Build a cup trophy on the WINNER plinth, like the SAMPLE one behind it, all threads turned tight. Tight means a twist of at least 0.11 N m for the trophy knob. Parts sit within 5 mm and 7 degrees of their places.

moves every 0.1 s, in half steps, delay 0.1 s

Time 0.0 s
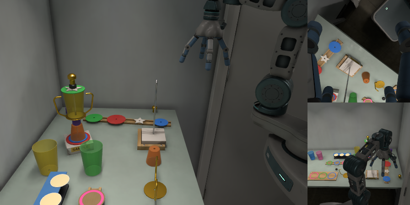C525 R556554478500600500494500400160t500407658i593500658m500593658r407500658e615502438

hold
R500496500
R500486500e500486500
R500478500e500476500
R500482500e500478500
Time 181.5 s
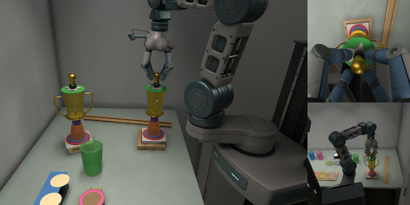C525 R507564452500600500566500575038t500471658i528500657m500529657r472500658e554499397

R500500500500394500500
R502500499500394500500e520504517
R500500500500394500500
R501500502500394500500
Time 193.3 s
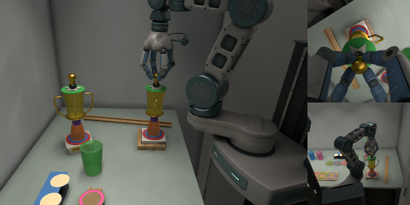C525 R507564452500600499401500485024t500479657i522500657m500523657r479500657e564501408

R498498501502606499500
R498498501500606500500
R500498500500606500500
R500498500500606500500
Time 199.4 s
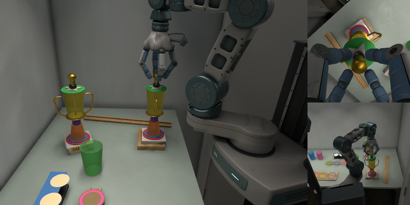C525 R507564452500600500407500462039t500471657i529500657m500529657r471500658e567502411

R500500500498394501500
R500500500500396500500
R500500500500416500500
R500500500500442500500
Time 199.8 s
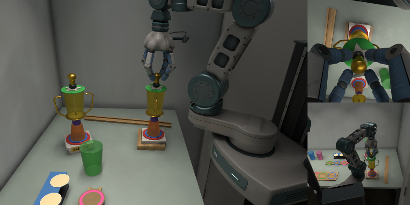C525 R507564452500600500451500413039t500471657i529500657m500529657r471500658e570502416

R500500500500470500500
hold
R500500500500498500500
hold
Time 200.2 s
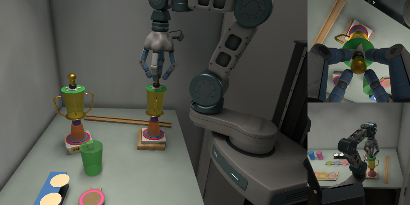C525 R507564452500600500477500403039t500471657i529500657m500529657r471500658e571502418

hold
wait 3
R498502501
hold
hold
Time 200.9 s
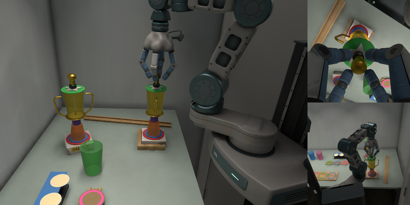C525 R507564452500600500477500403039t500471657i529500657m500529657r471500658e571502418

hold
Rt500505500i495500500m500495500r506500500
hold
Rt500505500i495500500m500495500r506500500
Rt500505500i495500500m500495500r506500500
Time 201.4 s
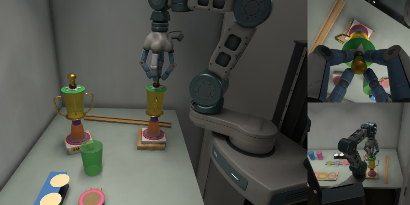C525 R507564452500600500477500403031t500475657i525500657m500525657r475500658e571502418

Rt500505500i495500500m500495500r506500500
Rt500502500i499500500m500501500r501500499
Rt500503498i494500497m500494497r507500496
Rt500506496i488500494m500488494r513500493
Rt500509495i484500492m500483492r518500492
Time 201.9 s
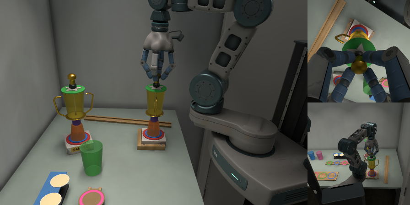C525 R507564452500600500477500403026t500478657i522500658m500524658r478500658e571502418

Rr517500492
R500498500500516500500t500507497i487500494m500487494r514500493
R502498499500556500500i488500494r514500494
R500498500500590500500
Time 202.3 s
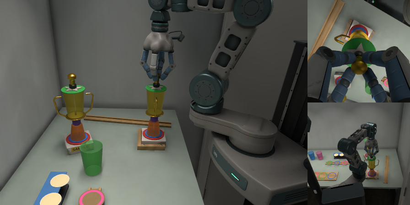C525 R507564452500600500461500408025t500479657i522500657m500523657r478500657e570502417

R499498498502604499500t500508497i486500494m500485494r515500493
R500498500502606499500i485500493m500485493r516500492
R500498500500608500500t500508496
R500498500500608500500
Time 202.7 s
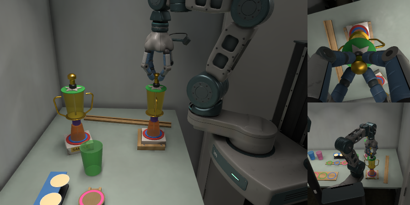C525 R507564452500600500408500461024t500479657i522500657m500523657r478500657e566502411

R500498500500606500500
R500498500500606500500
R500498500500606500500
R500498500500606500500
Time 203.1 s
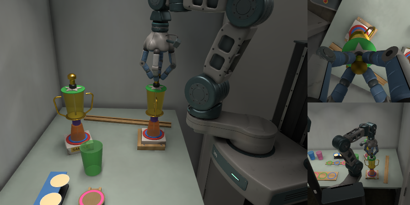C525 R507564452500600500404500526024t500479656i522500657m500523657r478500657e563501407

R500498500502606499500
R500498500502608499500
R500498500500608500500
R501498502500606500500
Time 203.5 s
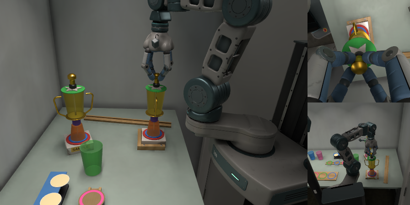C525 R507564452500600500458500591024t500479656i522500657m500522657r478500657e559500401

R501498502500606500500
R500498500500606500500
R500498500500606500500
R500498500500606500500
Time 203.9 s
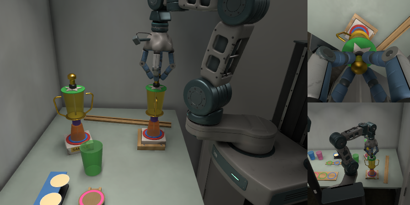C525 R507565452500600500523500597024t500479656i522500657m500522657r478500657e556500399

R502498499502608499500
R502498501502608499500
R500498500500606500500
R501498502500606500500
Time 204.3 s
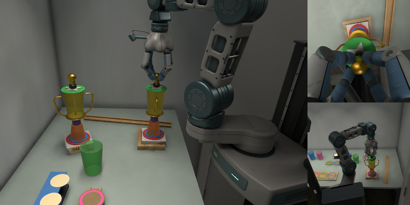C525 R507565452501600500584500554024t500479656i522500657m500522657r478500657e553499397

R500498500500608500500
R502498499500598500500
R502498499502572499500
R502498499502544499500
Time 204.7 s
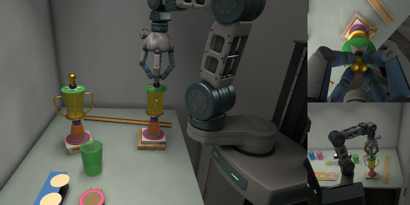C525 R507565452501600500598499480024t500479656i522500657m500523657r478500657e551499395

R500498500
hold
R500498500500500500500
hold
hold
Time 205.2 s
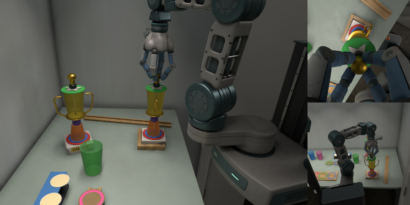C525 R507565452501600500596499472024t500479656i522500657m500522657r478500657e551499395

hold
hold
R502496499
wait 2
R502496499t500506498i487501494m500487494r514501494
Rt500503499i494500498m500494498r506500498
Rt500499500i501500500m500501500r499500500
Rt500497500i503500500m500503500r497500500
Rt500496500i505500500m500505500r496500500
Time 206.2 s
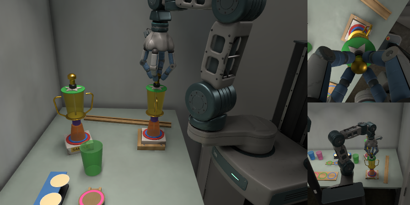C525 R507564452501600500596500472028t500477657i524500658m500524657r476500658e551499395

Rt500495500i505500500r494500500
Rt500495500
Rt500497500r497500499
R500500500500496500500m500501500
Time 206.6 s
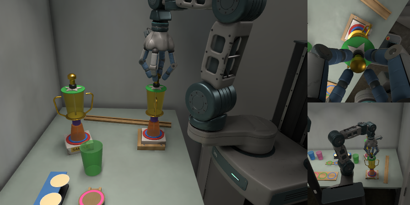C525 R507564452501600500596500472038t500471657i528500658m500528658r471500658e551499395

R500500500500466500500
R500500500498424501500
R500500500498400501500
R501500502500394500500
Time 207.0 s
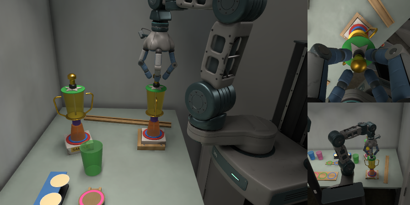C525 R507564452500600500599500516039t500471657i528500658m500529658r471500657e552499396

R500500500500394500500
R500500500500392500500
R501500502500392500500
R501500502500394500500
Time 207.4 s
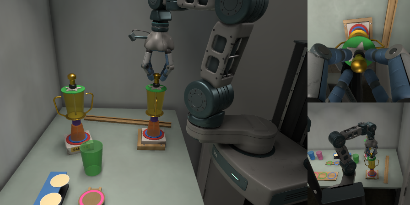C525 R507564452500600500559499581039t500471657i528500658m500529658r471500657e554499397

R500500500498394501500
R500500500498392499500
R500500500500392500500
R500500500500394500500
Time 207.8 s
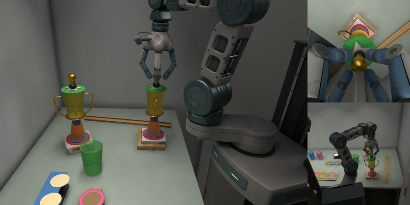C525 R507564452500600500496500600039t500471657i528500658m500529658r471500657e556500399

R500500500500394500500
R500500500500394500500e520504523
R500500500500394500500
R500500500499392498500
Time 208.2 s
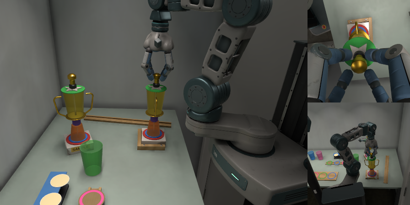C525 R507564452500600500421500562039t500471657i528500658m500529658r471500657e561501403

R500498500499392498500
R500500500498394501500
R500500500498394501500
R500500500500394500500
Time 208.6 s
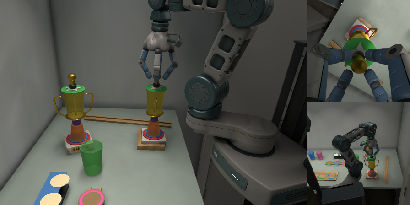C525 R507564452500600500400500499039t500471657i528500658m500529658r471500657e563501407

R500500500500394500500
R500500500500392500500
R501500502500392500500
R500500500500396500500
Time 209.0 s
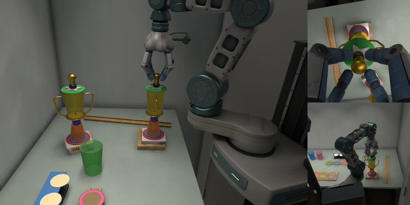C525 R507564452500600500437500423039t500471657i528500658m500529658r471500657e569502414

R500500500500416500500
R500500500500442500500
R500500500500470500500
hold
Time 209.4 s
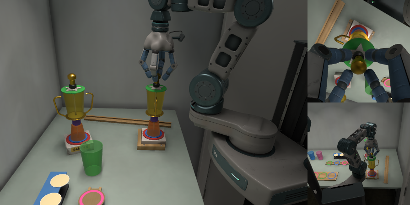C525 R507564452500600500477500403039t500471657i528500658m500529658r471500657e571502418

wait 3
R500500500500500500500
hold
R498502501
hold
R500500500
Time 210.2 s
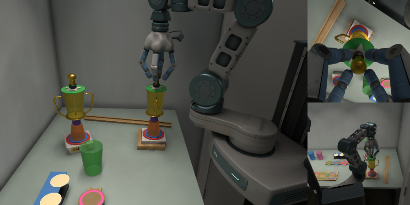C525 R507564452500600500478500403039t500471657i528500658m500529658r471500657e571502418

hold
Rt500503501i496500500m500496500r502500501
Rt500504501i494500500m500494500r504500501
Rt500505500r504500500
Rt500506500i494500500m500494500r506500500
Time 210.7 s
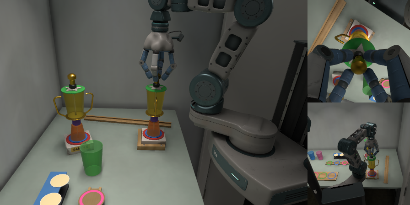C525 R507564452500600500478500403031t500475658i524500658m500524658r474500658e571502418

Rt500506500i494500500m500497500r506500500
Rt500506500i497500500m500500499r505500500
Rt500504498i494500497m500493497r505500497
Rt500507495i487500493m500485493r512500493
R500502500500502500500t500509495i484500492m500482493r514500493
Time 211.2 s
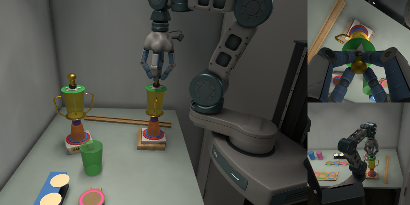C525 R507564452500600500478500403025t500479658i521500658m500523658r477500658e571502418

R500500500500534500500t500508496i486500493m500485493r513500494
R500498500500576500500i487500494m500486494
R500500500500602500500t500508496i486500493m500485493r513500494
R500500500500608500500t500510496i484500492m500483492r515500493
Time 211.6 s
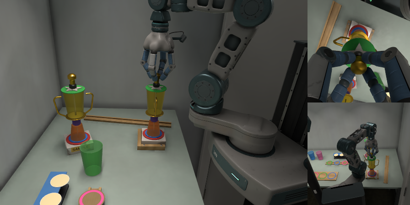C525 R507564452500600500454500411024t500479657i521500658m500522658r477500657e570502416

R498498501500608500500t500511495i482500491m500481491r517500492
R498498501502608499500m500480490r518500491
R501500502502608499500i481500490
R500500500500608500500
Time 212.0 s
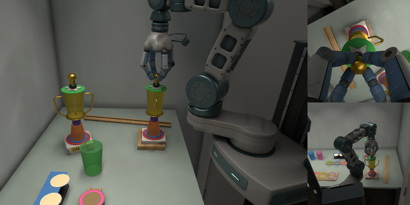C525 R507564452500600500402500479024t500479657i521500657m500522658r478500657e565501408

R500498500500608500500
R501498502500606500500
R500500500500606500500
R500498500500608500500
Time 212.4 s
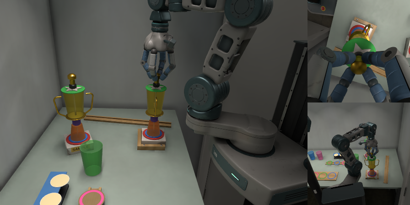C525 R507565452500600500415500553024t500479657i520500657m500522658r478500657e560501403

R502498501502608499500
R502498501502608499500
R502498499500608500500
R500498500500608500500
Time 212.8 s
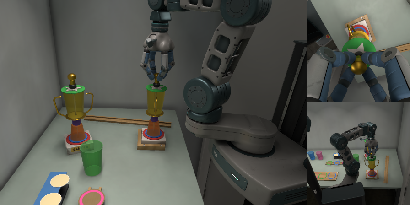C525 R507564452500600500467500594024t500479657i520500657m500522657r478500657e558500401

R501498502500608500500
R500498500500606500500
R500498500500606500500
R500498500500608500500
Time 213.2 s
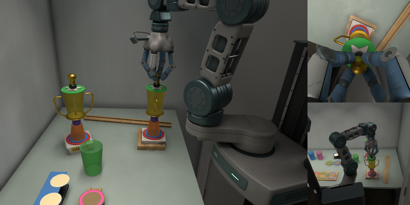C525 R507565452500600500543500590024t500479657i520500657m500522657r478500657e555499398

R502498499500608500500
R502498499500608500500
R502498499500608500500
R500498500500606500500
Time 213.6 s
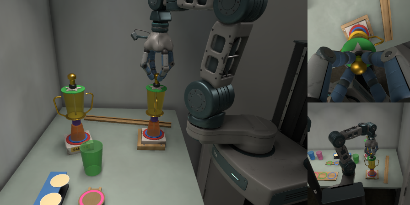C525 R507565452500600500594500535024t500479657i520500657m500522657r478500657e552499396

R500498500500584500500
R501498498499558498500
R502498499499530498500
R501498498500512500500
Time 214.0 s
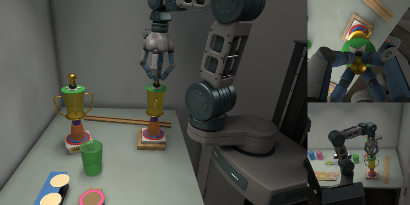C525 R507565452500600500596499472024t500479657i520500657m500522657r478500657e551498395

hold
hold
R500498500
Rt500507497i489501495m500488495r511501496
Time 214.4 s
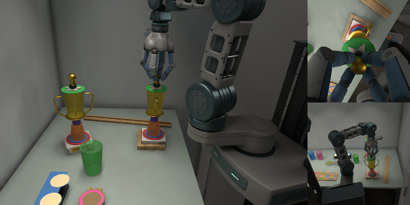C525 R507565452500600500595500469024t500479657i520500657m500522657r478500657e551499395

Rt500501499i498500499m500498499r502500499
Rt500498500i502500500m500502500r498500500
Rt500496500i504500500m500504500r496500500
Rt500494500i507500500m500506500r494500500
Rt500494500i507500500
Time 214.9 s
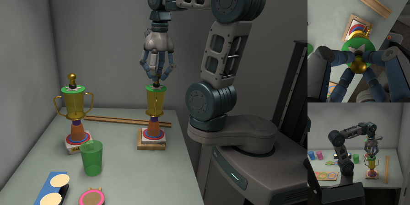C525 R507564452500600500595500469030t500475657i524500658m500525658r475500657e551498395

Rt500497500i504500500r498500500
hold
R500500500500482500500
R500500500500442500500
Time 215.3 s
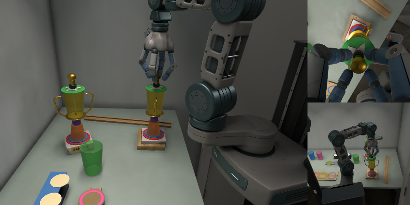C525 R507564452500600500595500469039t500471657i529500658m500529658r471500657e551498395

R500500500500408500500
R500500500500392500500
R500500500500390500500
R500500500500390500500
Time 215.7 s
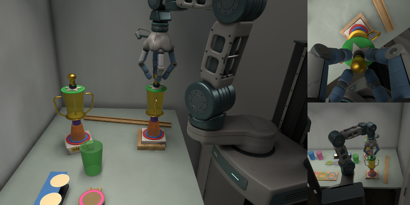C525 R507564452500600500594500535039t500471657i529500658m500529658r471500657e553499396

R500500500500390500500
R501500502500390500500
R500500500498390501500
R500500500498390501500
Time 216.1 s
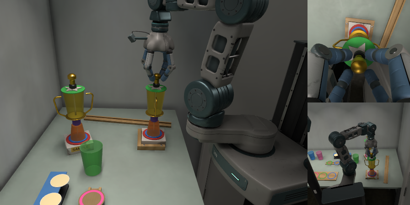C525 R507564452500600500550499586039t500471657i529500658m500529658r471500657e554499397

R500500500500390500500
R500500500500390500500
R500500500499390498500e519504521
R501500502500390500500
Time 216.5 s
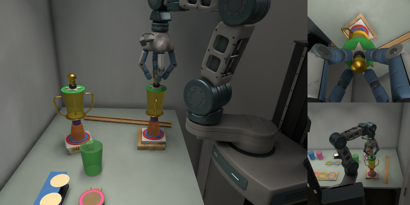C525 R507565452500600500464500593039t500471657i529500658m500529658r471500657e558500401

R501500502500390500500
R500500500500390500500
R500500500499390498500
R500500500499390498500
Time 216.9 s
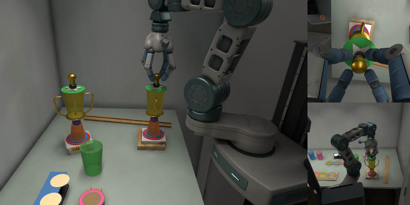C525 R507565452500600500413500549039t500471657i529500658m500529658r471500657e561501404

R500500500498390501500
R500500500498390501500
R500500500500390500500
R500500500500390500500
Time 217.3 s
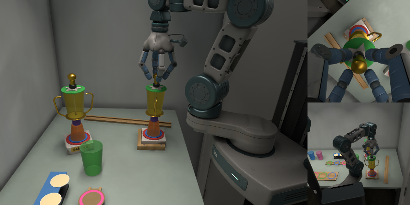C525 R507565452500600500404500472039t500471657i529500658m500529658r471500657e565501409

R500500500500390500500
R500500500500392500500
R500500500500402500500
R500500500500428500500
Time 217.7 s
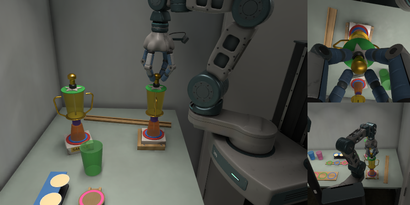C525 R507565452500600500461500408039t500471657i529500658m500529658r471500657e570502417

R500500500500456500500
R500500500500480500500
hold
hold
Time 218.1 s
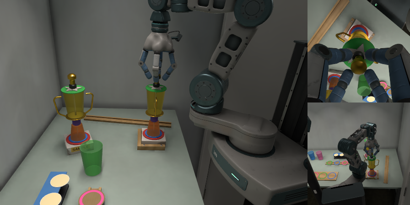C525 R507565452500600500488500401039t500471657i529500658m500529658r471500657e571502419

Rt500503500i496500500m500495500r503500500
Rt500505500i494500500m500494500r505500500
Rm500494500r505500500
Rt500505500i494500500m500494500r505500500
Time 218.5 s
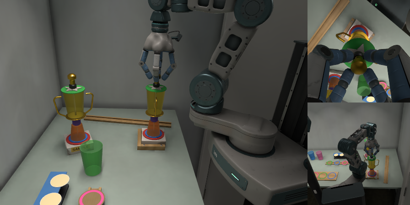C525 R507565452500600500488500401030t500475657i524500658m500524658r475500657e571502418

Rt500505500i494500499m500499499r505500500
Rt500505500i494500500m500499499r500500499
R500500500t500503499i494500498m500492497r506500498
Rt500506496i488500494m500484494r513500494
R499500498500502500500t500508495i485500492m500482492r516500493
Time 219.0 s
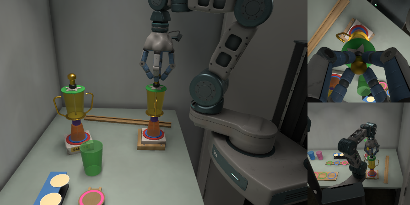C525 R507565452500600500488500401025t500478657i521500658m500523658r477500658e571502418

R500500500500534500500t500507496i487500493m500485493r514500494
R500498500500578500500
R500498500500604500500t500508497i486500493m500484493
R500498500500610500500t500509496i484500492m500483492r516500492
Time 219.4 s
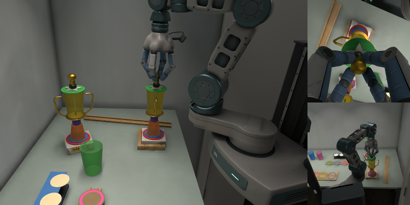C525 R507565452500600500454500411024t500479657i521500658m500522658r477500657e570502416

R500498500500610500500t500510495i482500491m500481491r518500491
R500498500500610500500i482500490m500480490r519500491
R501498502502610499500t500510495
R501498502502610499500
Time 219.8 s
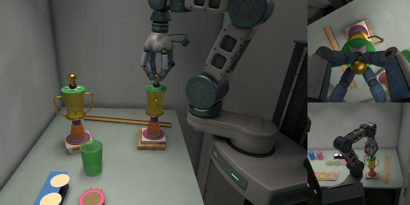C525 R507565452500600500402500480024t500479657i521500657m500522658r478500657e565501408

R500498500500610500500
R500498500500610500500
R500498500500610500500
R500498500500612500500
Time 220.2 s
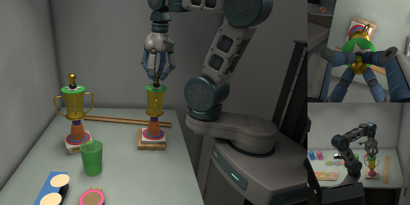C525 R507565452500600500412500547024t500479657i521500657m500522658r478500657e562501404

R502498501500612500500
R502498501500610500500
R500498500500610500500
R500498500500610500500
